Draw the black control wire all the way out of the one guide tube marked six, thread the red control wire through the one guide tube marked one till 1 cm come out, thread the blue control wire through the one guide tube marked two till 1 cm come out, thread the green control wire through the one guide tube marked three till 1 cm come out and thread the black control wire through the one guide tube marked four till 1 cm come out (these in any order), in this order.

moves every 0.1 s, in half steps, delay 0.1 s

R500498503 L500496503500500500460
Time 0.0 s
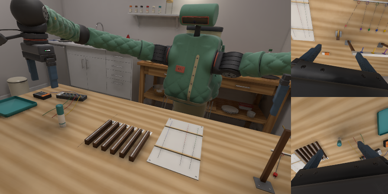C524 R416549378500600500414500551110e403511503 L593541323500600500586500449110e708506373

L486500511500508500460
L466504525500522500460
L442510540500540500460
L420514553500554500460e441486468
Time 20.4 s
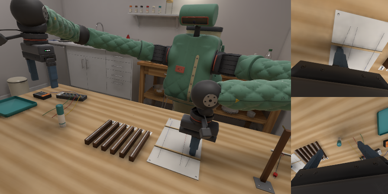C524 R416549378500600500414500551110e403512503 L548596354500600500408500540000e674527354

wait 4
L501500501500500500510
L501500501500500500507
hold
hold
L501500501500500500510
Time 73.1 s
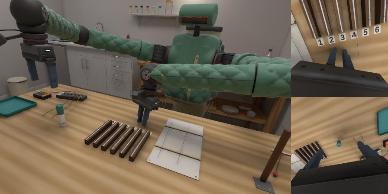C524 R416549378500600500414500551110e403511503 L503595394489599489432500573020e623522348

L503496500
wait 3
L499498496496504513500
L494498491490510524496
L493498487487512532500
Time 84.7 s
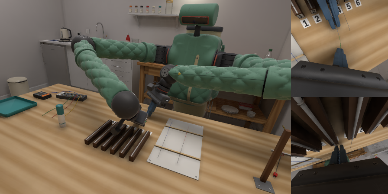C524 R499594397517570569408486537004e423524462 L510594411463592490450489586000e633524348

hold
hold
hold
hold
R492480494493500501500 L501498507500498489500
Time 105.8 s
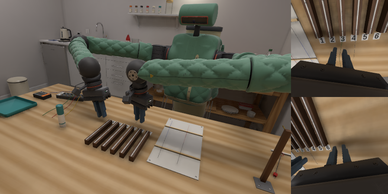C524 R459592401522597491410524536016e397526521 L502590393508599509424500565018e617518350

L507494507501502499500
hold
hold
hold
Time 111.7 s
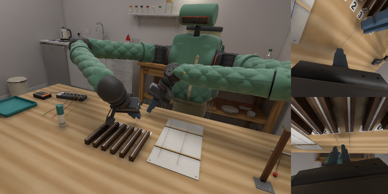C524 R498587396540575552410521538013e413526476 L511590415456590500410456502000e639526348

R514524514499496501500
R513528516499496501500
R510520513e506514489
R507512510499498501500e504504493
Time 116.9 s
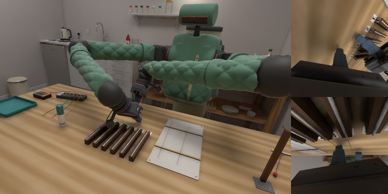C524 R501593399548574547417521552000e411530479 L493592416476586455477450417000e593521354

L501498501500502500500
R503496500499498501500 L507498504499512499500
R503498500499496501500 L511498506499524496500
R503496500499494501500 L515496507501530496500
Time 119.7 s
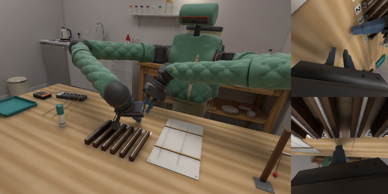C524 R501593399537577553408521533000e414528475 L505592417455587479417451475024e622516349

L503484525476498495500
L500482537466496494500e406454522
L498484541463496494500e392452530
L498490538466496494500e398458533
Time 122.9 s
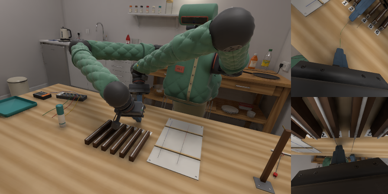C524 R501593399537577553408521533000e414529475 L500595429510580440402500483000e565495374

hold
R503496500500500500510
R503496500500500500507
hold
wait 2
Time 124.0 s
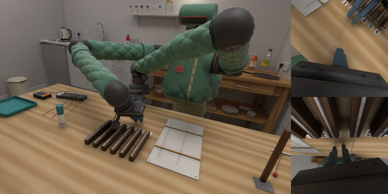C524 R501593399537577552408521533016e414529475 L500595429510580441402500483000e565495374

R503494500503502500500 L503494500506500503500
R501488499504506499500 L501488501514496509500
R500482497506510497500 L504480501521494516500
R499482499506510497500 L506476503525494520500
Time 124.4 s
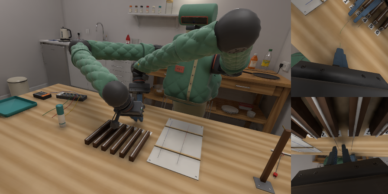C524 R500592399539576553409521536016e414529475 L500594429508584446402497481000e568496372

R500482500506510497500 L508474506527496522500
R500482500506510497500 L510476507529498522500
R499482499506510497500e500500500 L511476506529500522500
R497482497507512499500 L513476504528502523500
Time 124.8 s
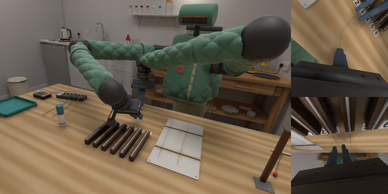C524 R500589398544572553413521544016e413529477 L501589430496593464404487477000e582500363

R499484499504508499500 L514478503528504523500
R500492500501504499500 L516480502529506522500
L517480500529508522500e599550464
L518482499527508522500
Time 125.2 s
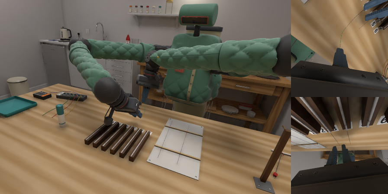C524 R499587398547571552415521548016e412527478 L504585430480597484406477476000e601507355

L518484493527510522500
L519488490528514520500
L517490486528518517500
L519492485525522514500
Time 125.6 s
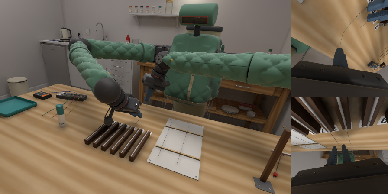C524 R499587398548571552415521549016e412528478 L507582428466594505408468478000e622518349

L519496482522524514500
R501496501 L517498480520526514500
L517500480518528513500
L514502478514532511500
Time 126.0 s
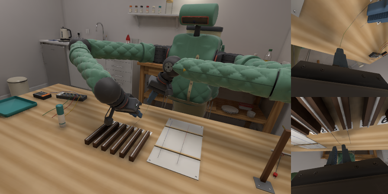C524 R499587398547571552415521549016e412528478 L511582424460588526409461489000e640529347

L514504478510534513500e547548502
L513508479506532511500e537544503
R500498503 L512510478501532513500e531540503
L510514479498532516500
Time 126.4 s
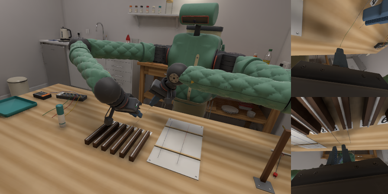C524 R499587398547571553415521548016e412527478 L514583419460582541412453508000e650538348

L509516477497530520500
L507514476496528521500
L503512480498518518500
L497502483504502513500
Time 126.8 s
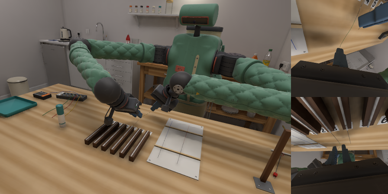C524 R499587398547571553415521549016e412528478 L515587414459577548423442527000e657546349

L493496490507494507500
hold
L499498501
hold
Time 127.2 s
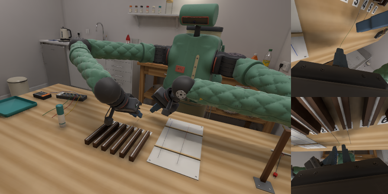C524 R499587398547571553415521549016e412528478 L514587412454574550425438523000e660550350

hold
hold
hold
R500498503
R499498504
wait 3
R508512506493504499497
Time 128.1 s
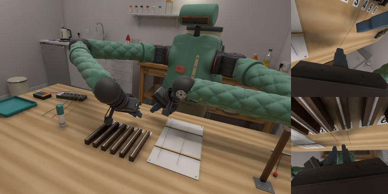C524 R499587398547571553415521549016e412528478 L515587412454574550425438523000e660550350

R514526511483508497500
R514530514482508496500
R511520511484506496500
R510512507e496508507
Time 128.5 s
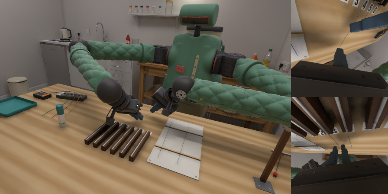C524 R501591400551574545417527550013e409531482 L515587412454574550425438523000e660550350

R504504504497502500500e500502500
Le496500499
hold
R501496501500500500487
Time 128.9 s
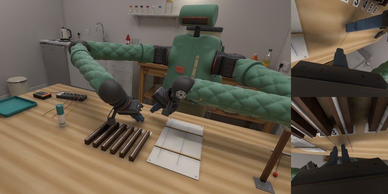C524 R502594400552575541418529550013e408531484 L515587412454574550425438523000e660550350

R500498503
hold
hold
hold
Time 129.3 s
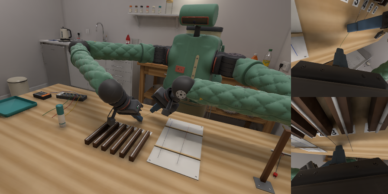C524 R502593400552575541418529550000e408531484 L514587412454574550425438523000e660549350

hold
L499498504503492494500
R501498501500502500500 L497498506504482487500
R501498501500504500500 L494498508506476483500
R500498503500506500500 L494498508507472482500
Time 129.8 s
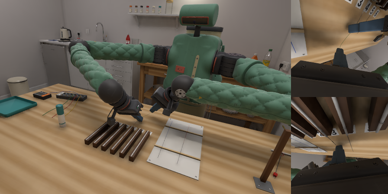C524 R503593400552575541419529551000e408531484 L514587412455575548420442516000e660548350

R499496501501506499500 L494498508509470480500
R500496500501504499500 L493498507510470482500
R500496500501504499500 L493498507510470482500
R501498501500504500500 L494500506510470482500e477484497
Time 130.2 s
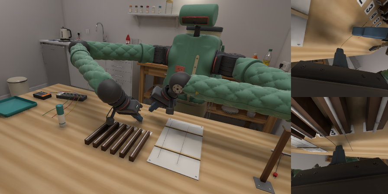C524 R502593400554574539421529554000e408531485 L513587413455578543412453494000e656544349

R500498503500506500500 L493498507512470483500e480486497
R501496501501506499500 L491498508511468486500e483484497
R501496501501508499500 L491502508507466490500e486488497
R501498501501508499500 L489502508501464496500
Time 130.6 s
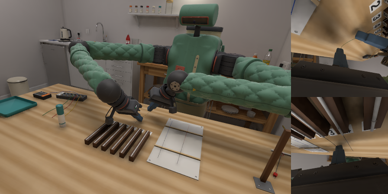C524 R503594400556574538423529557000e407531486 L511588415455580539411465470000e653540348

R501494501501508499500 L489500508499464499500
R501498501503508497500 L489502508500464500500
R501498501501508499500 L489502508499464501500
R501498501501508499500 L487504507497464503500
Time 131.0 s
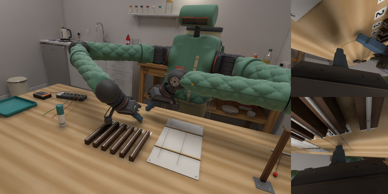C524 R502593400559572536427529562000e407532488 L508588416447581527421466449000e651537348

L486506508493464504500
L484506507490464507500
L483506505489466508500
R501496501500500500500 L484504504487468510500
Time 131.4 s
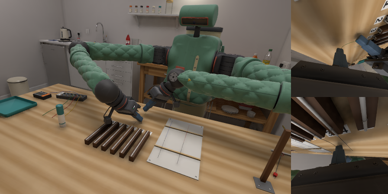C524 R503593400560572534429529564000e406533489 L505590417440579507438460432000e646537348

L486502503490470510500
L489502503491474508500e463522500
L491502503494484506500e475512500
L496500501496492501500
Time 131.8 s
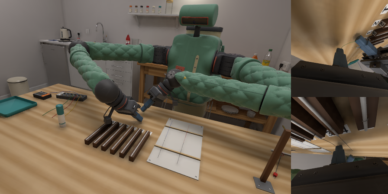C524 R503593400560572535428529563000e406532489 L503590417435576490455452425000e638542347

L499502501499496501500
hold
hold
hold
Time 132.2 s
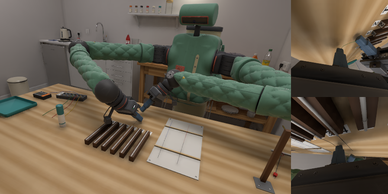C524 R502593400560572535428529563000e406532489 L502591417435575487458450424000e636542347

L494500500494488503500
L489502500489476506500
R500498503500500500500 L483504500486468508500
L482504498484466510500
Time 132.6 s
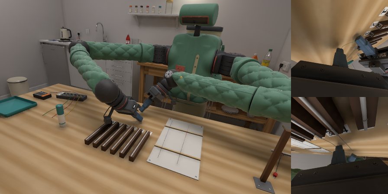C524 R502593400560572534428529563000e406532489 L500592417435572477467446423000e631544347

L486502500486470508500
R504498501500500500500 L490500498490476507500
L496498499494488503500e477506503
hold
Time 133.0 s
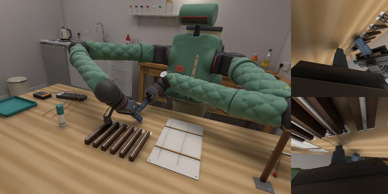C524 R502594400560572535428529563000e406532488 L497592417438566459485438423000e618549348

R501496501499498501500 L506498503497510497500
R501498501499496501500 L510498504496522493500
R503496500499494501500 L514496503496530490500
R504496501499494501500 L514494503496532490500
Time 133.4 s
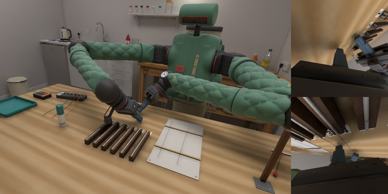C524 R502594400558573535426529561000e406532488 L498592417436568463476437427000e619546348

R503496503499494501500 L514494503494534491500e550468496
R500498503499494501500 L514494503496534493500e552468494
R500498503499492501500 L514496503496534493500
R501494501499492501500 L514492500494536494500
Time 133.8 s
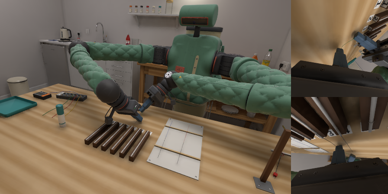C524 R502593400556574537423530557000e407532487 L501592418433571476455436437000e628540347

R504500501499492501500 L516496502492536494500
R504498501499494501500 L514496500489534494500
R503498503499494501500 L514496500487532496500
R500498503499494501500 L511496500486532497500
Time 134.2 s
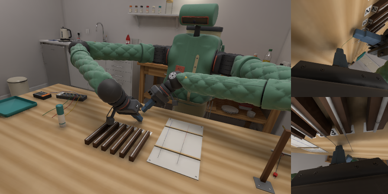C524 R502593400553575539420530553000e408532485 L504591418432572488439435455000e637533347

R500498503499494501500 L511496500486532500500e530472505
R501498501499494501500 L511496500484532501500
R503496503 L513496499484532501500
R503496503499496501500 L510494499486532503500
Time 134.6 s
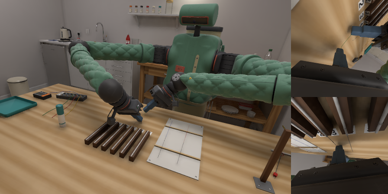C524 R502594400551576540418529549000e408531484 L506591418430572496431431477000e643527348

R500498503499494501500 L510496499489526503500
R500498503500496500510 L507496499489520503500
R503498503500498500507 L504496501493512501500
L501496501
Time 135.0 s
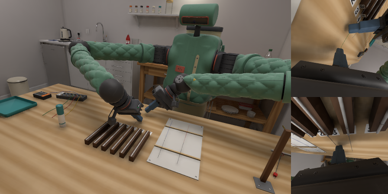C524 R502593400550576542416529547007e409531484 L508591417429570502430429495000e648523349

R501498501
R499498501500500500512
hold
R501496501
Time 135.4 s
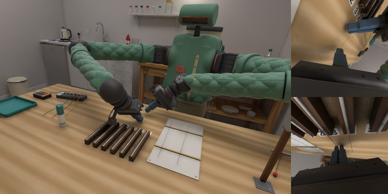C524 R502594400550576542416529546004e409531483 L508591417429570503430429496000e649522349

hold
R500494500499500501500
R485480493491500506500 L501498501497504489500
R463462483484500513500e497466511 L501500501496508476500
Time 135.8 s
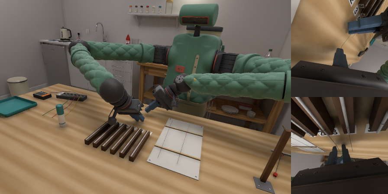C524 R502593400549577541416529546016e409531483 L508591417430571503429430496000e649522349

R432454474476502518500e494458520 L501498504495512469500
R410458468471502522500e488458534 L501498504495512466500
R394468466469502525500e487466538 L501498504495512463500
R389480466469500525500e488474537 L501500501493512462500
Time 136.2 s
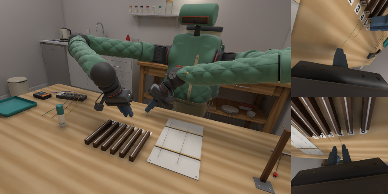C524 R487585394538589526413525542016e407522489 L508591417447585505415447505000e640506351

R386492466469500525500 L503498500493514462500
R391504469469502525500 L504498501495512463500
R407520473471502525500 L504498501495510466500e438470513
R430530479477500520500 L504498501495510474500
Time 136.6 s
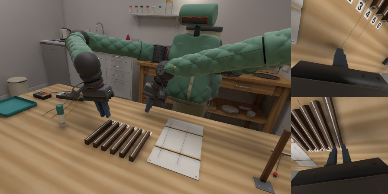C524 R464585387522597505409519538016e403518499 L508591417472596505405471514000e627493355

R461530488483500514500 L506498500496508482500
R483524494490502510500 L504498499497504489500
hold
R503502500499500501500
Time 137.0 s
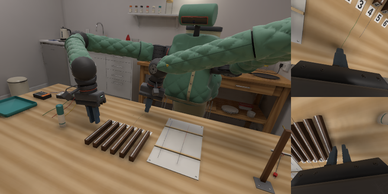C524 R456591385513599495408514537016e401520504 L509591417484599504403483519000e619489357

hold
hold
L501498501
hold
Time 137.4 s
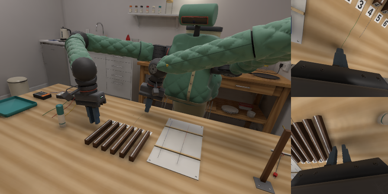C524 R456591385513599495408514537016e401520504 L509591417484599503403483519000e619489357

R506496500
R506496500
hold
L503498500
hold
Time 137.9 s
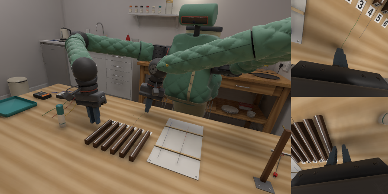C524 R456591385513599495408514537016e401520504 L509591417484599503403483519000e619489357

hold
R503490500 L499498493
R501482499 L493500484e499508496
R499474493 L486502472501498499500e497512494
R496470490 L482502464e496520493
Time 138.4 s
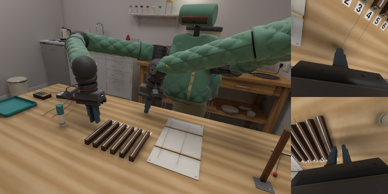C524 R456589384513599495408514537016e401520504 L508592415484599504403483519000e619490357

R493470484 L478500457503498500500e497524491
R492474483 L478498457503498500500
R492478480 L479496456503496500500
R490482479 L481496457504496499500
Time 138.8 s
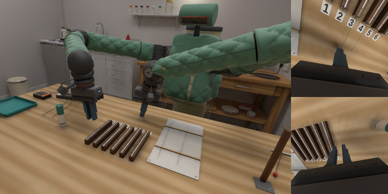C524 R454584381513599495408514537016e402518502 L503592406485599505403484517000e619492356

R490486481 L482492462504494499500
R493490487e507498479 L486492466504494499500e493516496
R497492494 L490494473504494499500
L493496479
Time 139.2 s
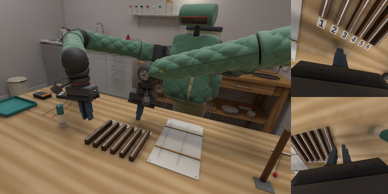C524 R452582377513599495408514537016e403517500 L499591398486599508402485513000e619495355

L496498484
L497496491
hold
hold
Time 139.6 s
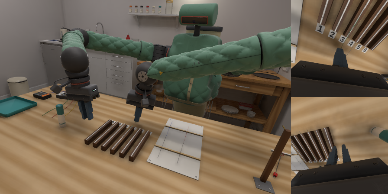C524 R452582377513599495408514537016e403516500 L497591395486599509402485511000e620496355

hold
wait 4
R507498518 L506498509
R512500536503500497500 L511498520
R515504553504500496500 L518500536497502500500e493500501
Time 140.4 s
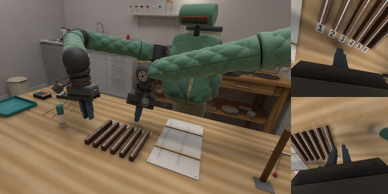C524 R452582380513599495408514537016e403516501 L498592396486599509402485512000e620496355

R519510562506500497500 L522502546496506501500e491496503
R519516565506500497500 L526502550494506503500e494494503
R519520562506500494500 L528502548494506503500e496494501
R520526561506500494500 L525502543496506501500e493498501
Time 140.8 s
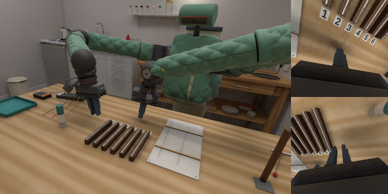C524 R456585392516599499408516537016e400518509 L502592405485599506402484515000e619493356

R519528557506500494500 L521500536496504501500e494500500
R518528550506500497500 L518498527e494500500
R514522540504500499500 L515494521499502501500
R510512524 L511494514
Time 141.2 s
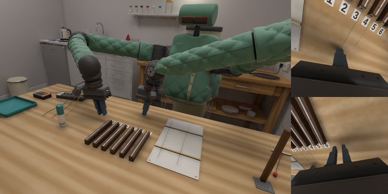C524 R459591403519598502409517538016e398521516 L506593412484599504403484518000e619491357

R505506514501500499500 L508496509
hold
L501496501
hold
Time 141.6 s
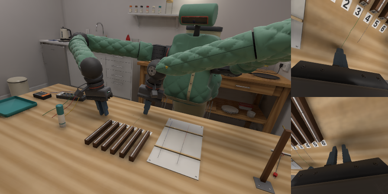C524 R460593406520598503409517538016e397522519 L507592413484599504403483519000e619490357

hold
L501500496
L500504492497500500500
L499506490494500503500
